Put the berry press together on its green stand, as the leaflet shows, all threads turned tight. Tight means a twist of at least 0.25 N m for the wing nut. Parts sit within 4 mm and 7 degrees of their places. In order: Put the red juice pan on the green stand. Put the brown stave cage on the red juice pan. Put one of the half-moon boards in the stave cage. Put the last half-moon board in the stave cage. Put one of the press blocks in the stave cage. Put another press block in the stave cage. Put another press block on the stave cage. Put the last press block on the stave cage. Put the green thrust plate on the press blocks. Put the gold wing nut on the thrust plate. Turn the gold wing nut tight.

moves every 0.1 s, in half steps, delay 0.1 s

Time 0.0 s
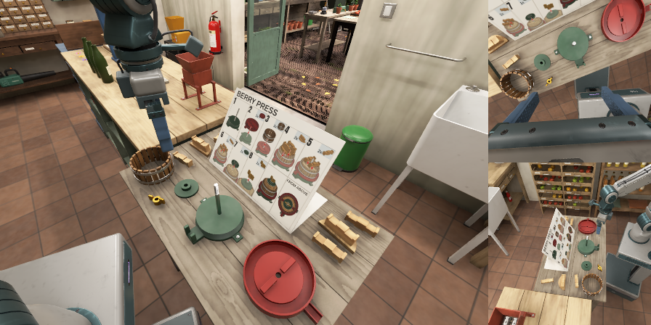C542 R455559341499600500539500408110e419480264

hold
B495500502
B482500507
B468500514
B462499518
B467499516
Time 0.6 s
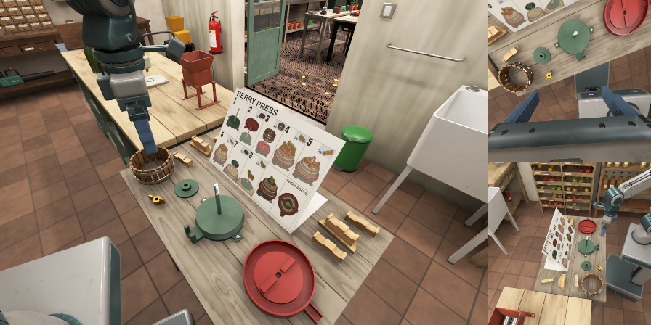C542 R448560340499600499540500409110e413480262

B482500508
B496500506
B502500517
B502500536
B500500554
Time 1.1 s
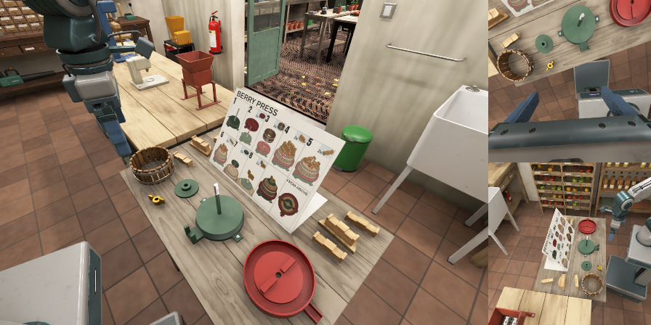C542 R435560339499600499546500411110e404480258

R496498499 B500500565
R499500502 B500500570
B500500571
R500500500 B499500568
B500500559
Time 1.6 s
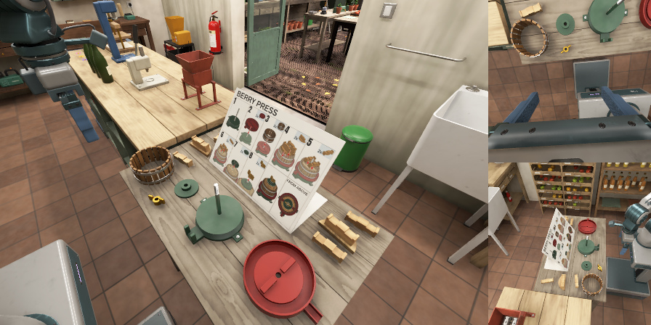C542 R413559346500600499564500423110e401480262

B500500547
B500500532
B500500515
R503500500 B507500498
B521500483
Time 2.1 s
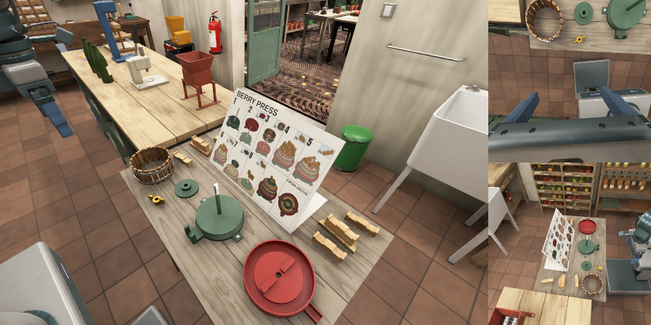C542 R397559349500600499575500434110e399480263

B537499472
R507502505 B548498465
B550498464
B545499470
B532499480
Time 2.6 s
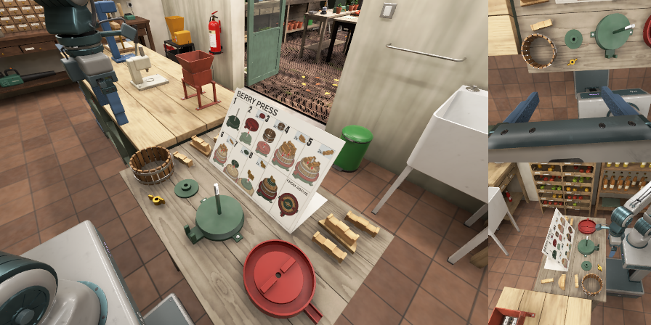C542 R424559363500600499567500426110e413480276

B515500491
R495498497
R493498495
hold
hold
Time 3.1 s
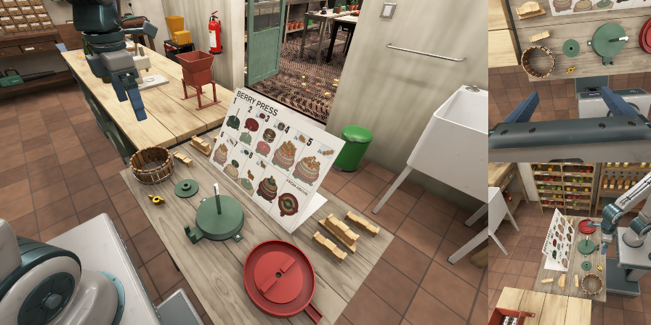C542 R430559366500600499566500424110e420480281

hold
hold
R515510489500494500500
R533522477500486500500
R551534462500478500500
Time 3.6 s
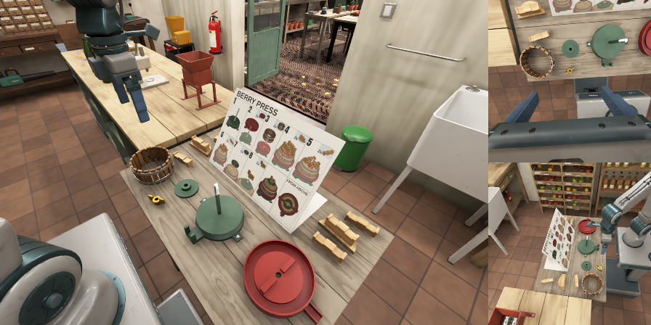C542 R432561364500600499568500427110e420480280

R561544455500472500500
R568548448500468500500
R572550446500466500460
R573552444500466500460
R574552447500466500460
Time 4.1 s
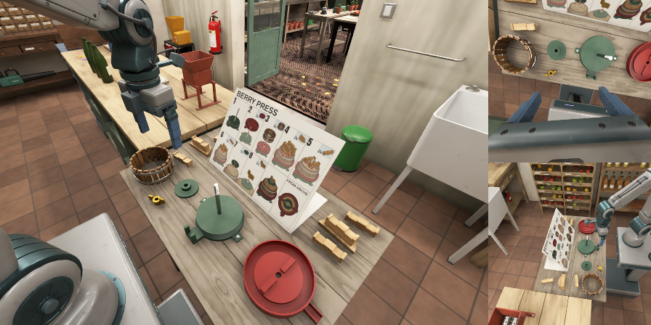C542 R449573351499600500585501448086e420480276

R574550447498466499460
R572552446498466499462
R572552446500466500500
R572552443500466500500
R569550441501466498500
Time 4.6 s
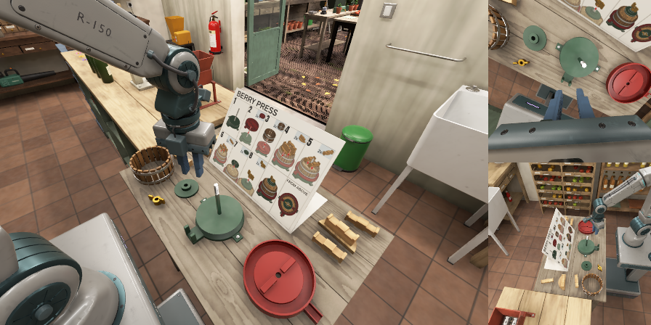C542 R467585339499600500596501473023e423480278

R565552438501466498500
R561550433498466499500
R558552428498466499500
R554552426500466500500
R548552424500466500500
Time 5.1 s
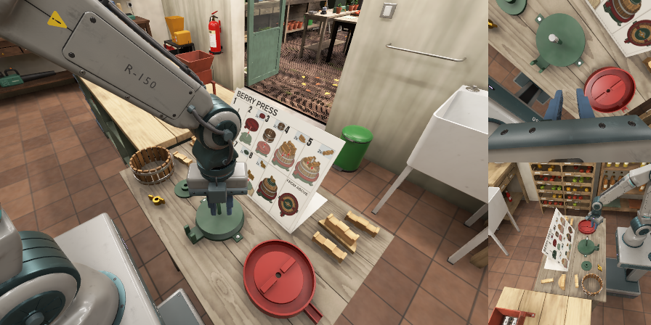C542 R485601319499600500600501507023e431481285

R544552423501466498500
R538556422501466498500
R532562423498468499500
R529568430498470499500
R523570446501474498500
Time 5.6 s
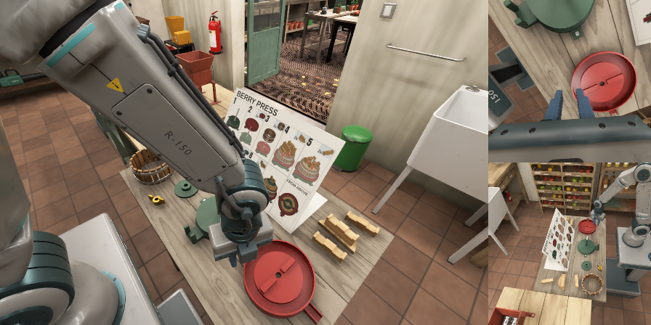C542 R495616299499600500593501536023e444484290

R516566460501478498500
R508548479498486499500
R502530494
R500512500500498500500
hold
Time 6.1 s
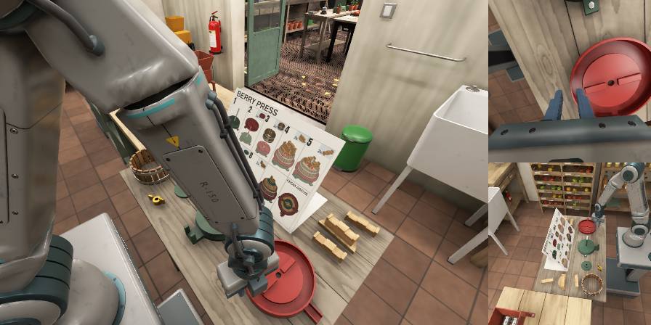C542 R498629292499600500588501548023e460491292

hold
R499500502
R499504502
R504518501
R507534500500498497500
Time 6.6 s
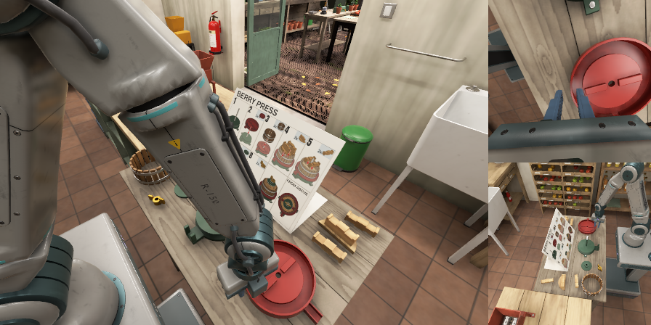C542 R498629292499600500588501548023e461491292

R504544501
R500542500
R500534500
R500524500
hold
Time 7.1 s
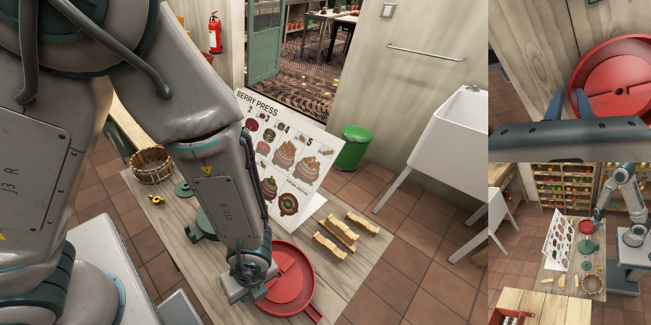C542 R499639292500600500587500549023e471497292

R500502500
R500502500500500500476
hold
hold
hold
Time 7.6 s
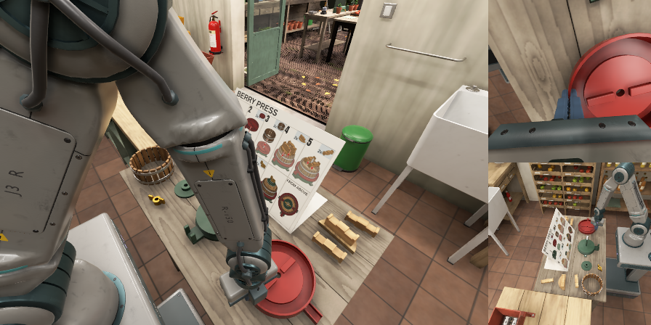C542 R499640292500600500587500549002e472497292

hold
hold
R500482500500504500500
R499460504500508500500
R495438521502516497500e428462516
R486426537502526497500e414460518
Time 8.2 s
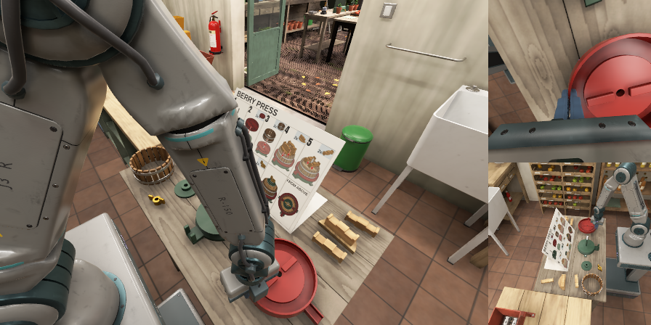C542 R499637292498600499588502547002e469495293

R480428552502532497500e411464516
R479436558502536497500
R475444560501536498500
R474446562501536498500
R472452564500538497500
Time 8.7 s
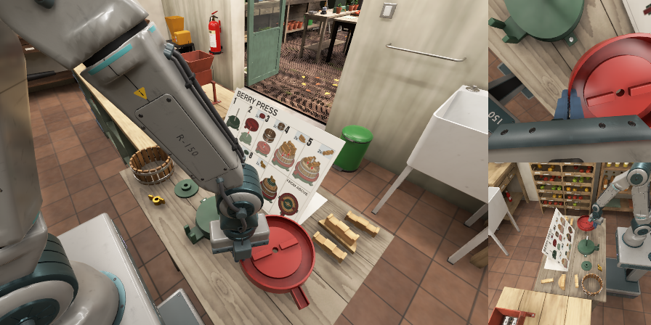C542 R493619307498600500599502515002e448487298

R472454564500538497500
R472456564501536498500
R474456562502536497500
R472456561501538496500
R471456563500538497500
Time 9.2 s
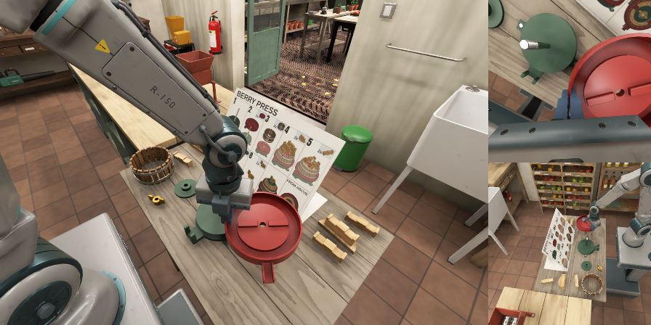C542 R485608323499600500598501481002e435483295

R472456564500538497500
R472456564500538497500
R471456563500536497500
R471458563501536498500
R474460562501538498500
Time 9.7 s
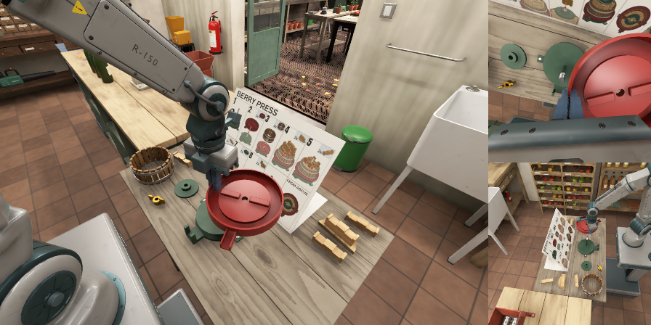C542 R478596340499600499585500448002e429482293

R474462562498538499500
R471468565498536499500
R471476565498536499500
R475492556500532497500
R479506544498526496500e489510541
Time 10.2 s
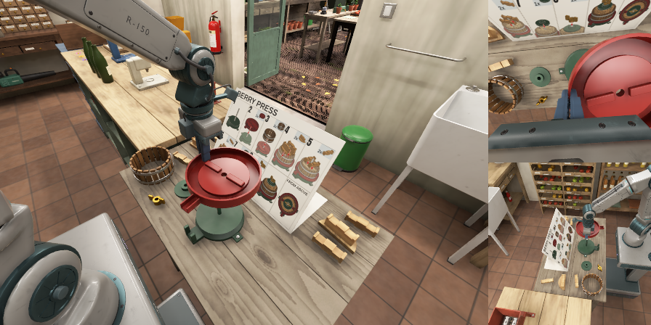C542 R470589357498600500562501422002e427483296

R487520530497520498500
R492530519498514499500
R498532506498510499500
R500528500
R500514500497502498500
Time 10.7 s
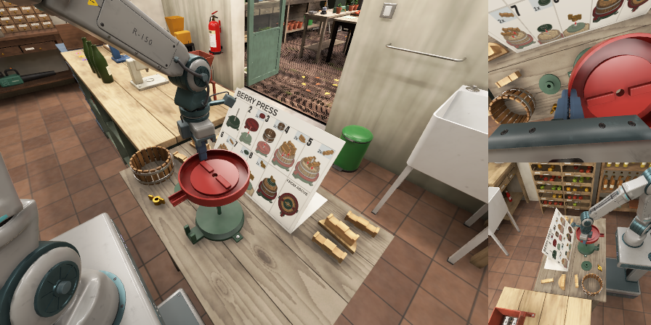C542 R467595363499600500551501414002e426485305

R500504500
hold
hold
R502500497495500497500
R501506496
R500514497
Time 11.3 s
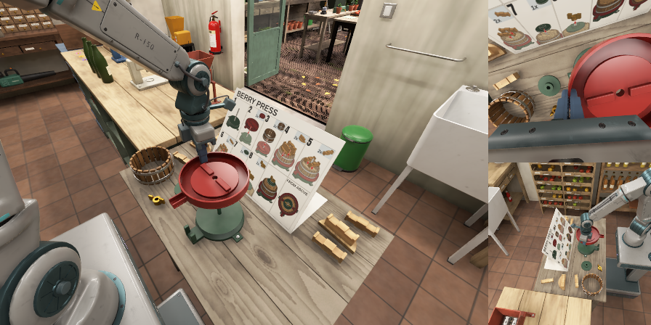C542 R468598363500600500550500413002e426486307

R501524498
R501532498
R501542498
R501558498
R501576498
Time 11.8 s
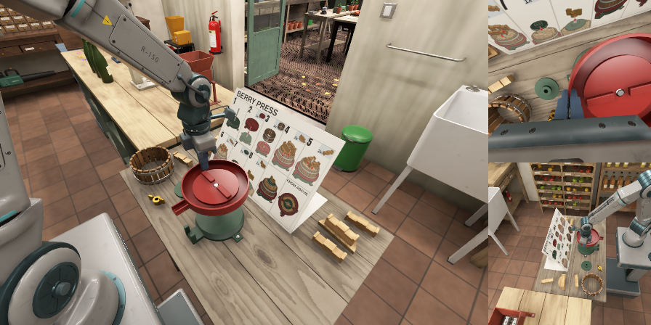C542 R468606363500600499550499413002e427488312

R500584500
R501578498
R500562497
R500546497
R501532498
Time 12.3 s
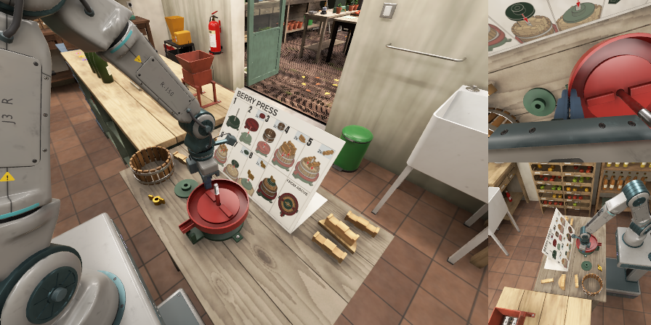C542 R468626363500600499550499413002e432496326

R501520498
R501512498
R501506498
R501502498
hold
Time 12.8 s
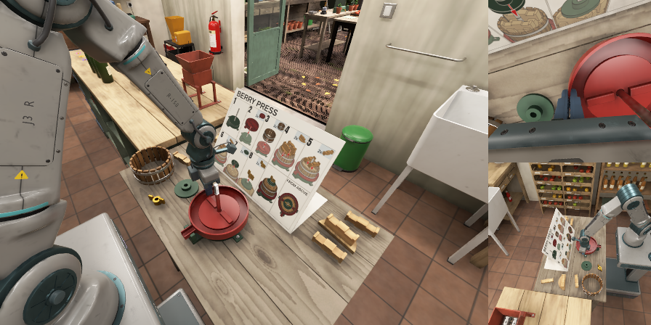C542 R468633363500600499550499413002e435499331

R498498499
hold
R498498499497500498500
hold
R501500498500500500516
hold
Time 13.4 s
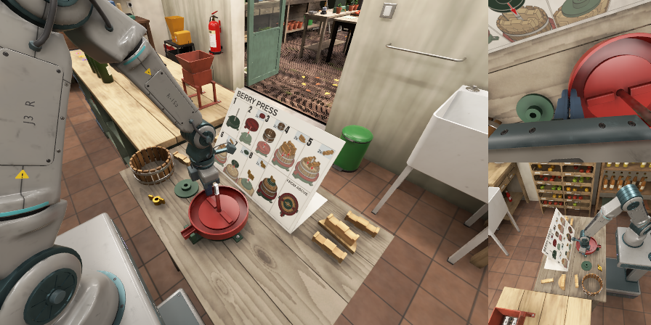C542 R467633363500600498550498413002e434499331

hold
hold
hold
hold
R500482500500498500500
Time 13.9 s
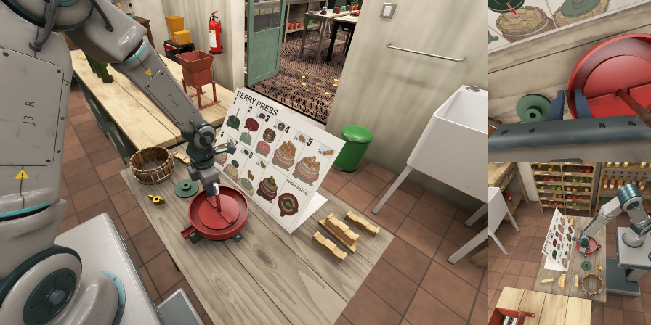C542 R468633363500600499550499413018e435499331

R496462502
R488456506500494500500
R476460513500490500517
R452464530500482500500
R430466541500474500500e455488488
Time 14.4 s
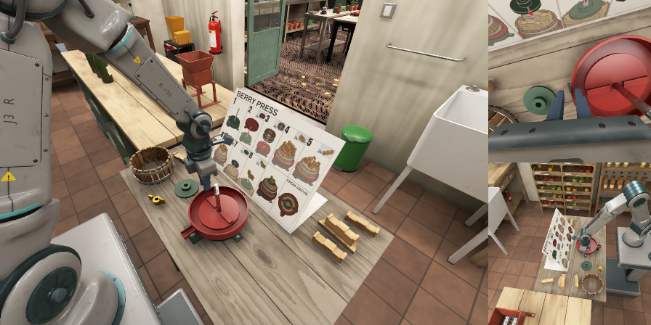C542 R466626364500600499553499415018e431495326

R417476549500470500500
R413486551500470500500
R412492553502470501500
R413494551502470501500
R420494549499472502500
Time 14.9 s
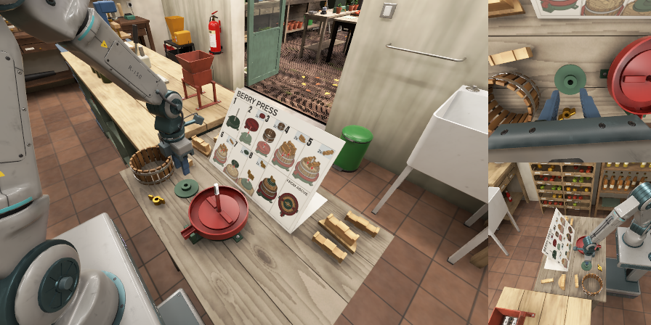C542 R447619376501600499571499430035e420494325

R429496543499474502500
R444498534502480501500
R462498522502486501500
R480498511
hold
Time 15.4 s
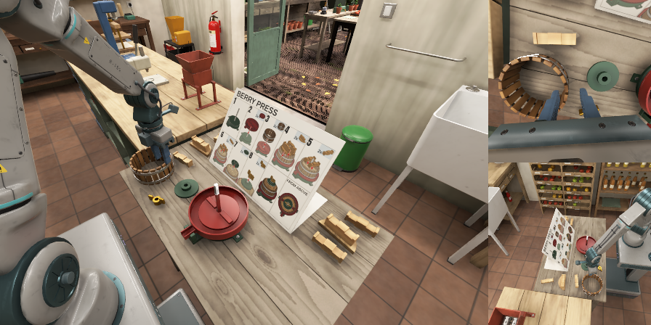C542 R427618387500600499586500449035e414496328

hold
R502500501
R502502501
R502516501
R501532498
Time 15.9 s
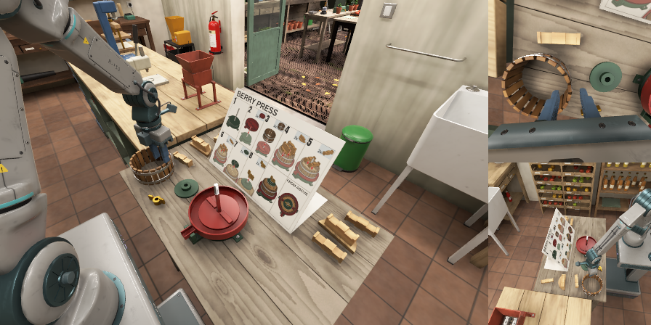C542 R427619388500600499586500449035e414496328

R500542500
R500544500
R500534500
R501522498
R501510498
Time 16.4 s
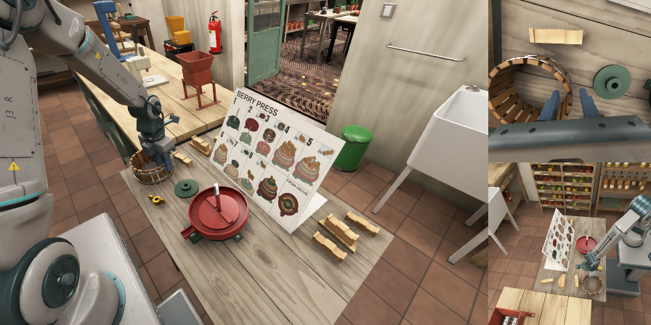C542 R427628388500600499586500449035e414501334

hold
hold
R500500500500500500465
hold
hold
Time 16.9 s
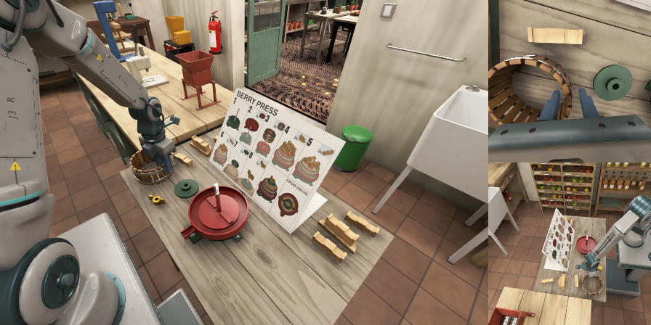C542 R427629388500600499586500449017e415501335

hold
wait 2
R500478500
R504454498500498500500
R513430492500492500500
R529418483502484501500
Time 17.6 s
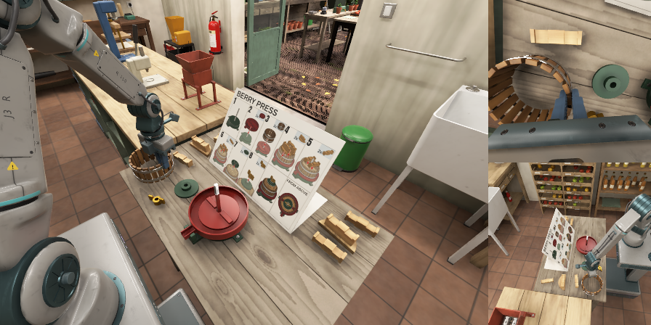C542 R427625388500600499587499450008e414499332

R550418474502478501500
R564424464500476500500
R575436460500474500500
R579444457500472500500
R583450455499470502500
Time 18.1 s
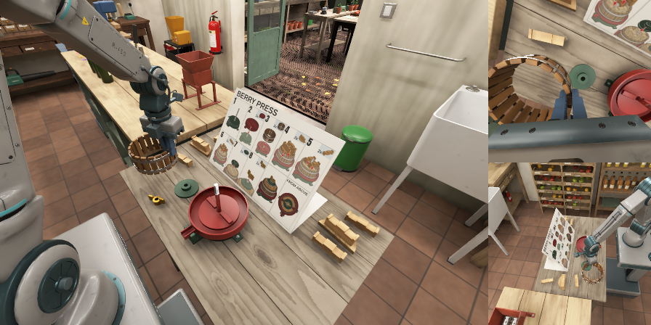C542 R440605380500600499595500468008e421489316

R584452454499470502500
R584454454502470501500
R584454454502470501500
R585454455500472500500
R585458455500472500500
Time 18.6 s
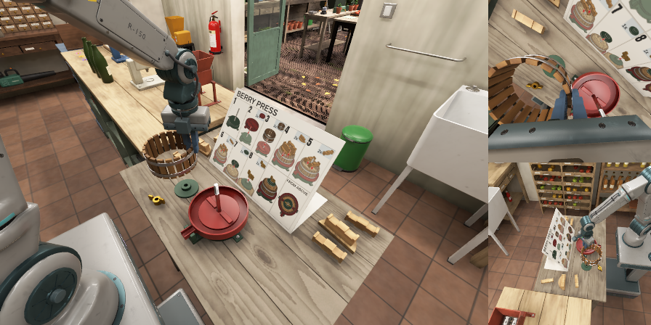C542 R462593368499600500600501496008e428485304

R587468453500470500500
R588482452500470500500e515502496
R579508457500472500500
R565536467500476500500
R550566474499478502500
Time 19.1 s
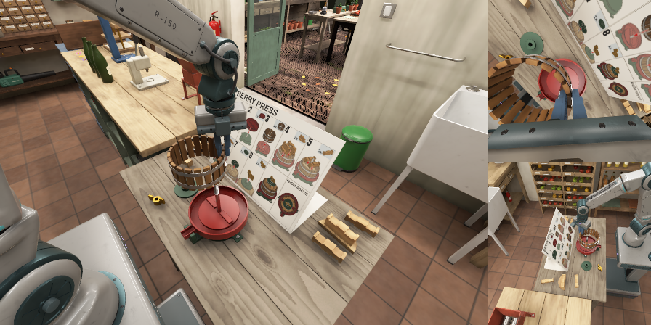C542 R483587357499600500598501520008e433484300

R535586481499480502500
R518592488500484500500
R508584496500488500500
R501564498
R500544500
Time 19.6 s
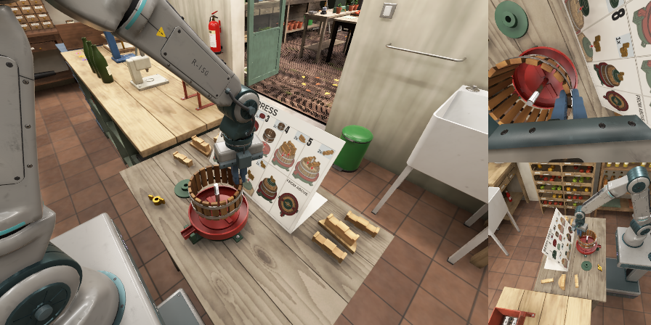C542 R493606352500600500593501537008e443490311

R498520499
hold
hold
R500498500
hold
R500500500499498502500
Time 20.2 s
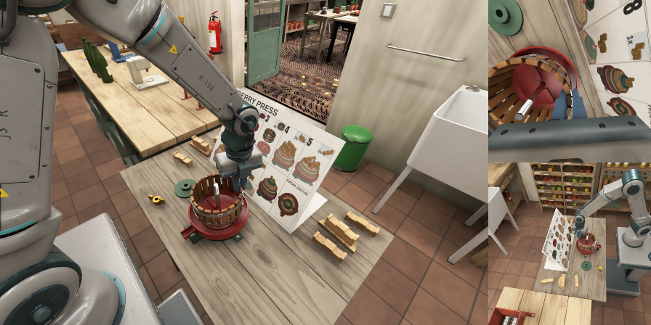C542 R493614352499600500592501539008e445492314

R500504500
R500512500500498500500
R500520497
R500522497
R500520500
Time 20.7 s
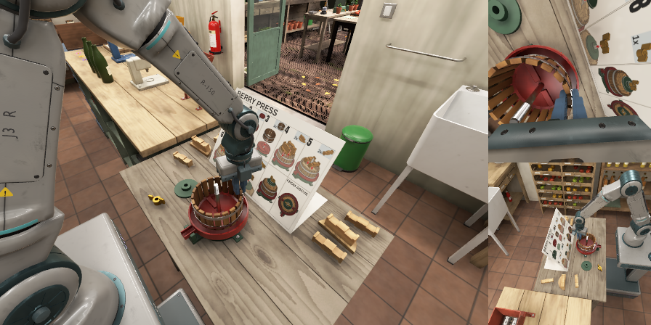C542 R493618351500600500592500540008e446493316

R500514500
R498510499
R498506499
hold
hold
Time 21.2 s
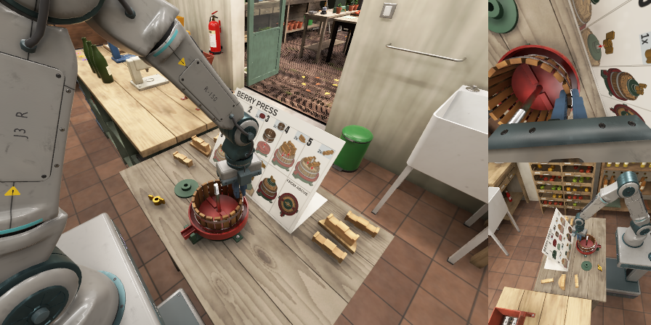C542 R493621351499600499592501540008e448495318

R500502500500500500516
hold
hold
hold
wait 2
R501480498
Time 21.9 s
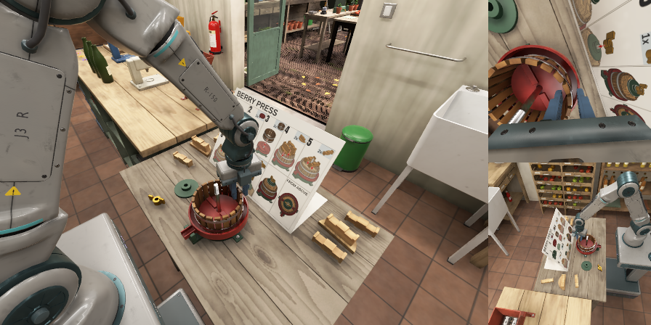C542 R493621351499600499592501540024e448495318

R504460498
R512452489500498500500
R525458481500496500500
R549466461500494500500
R571474444500492500520
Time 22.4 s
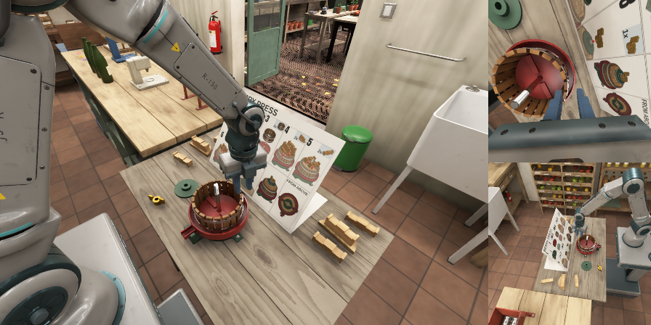C542 R497612349499600500591501542024e446491312

R585486435500492500500
R591496437500492500500e542512493
R594502446500492500500
R599502457500490500500
R607502473500490500500
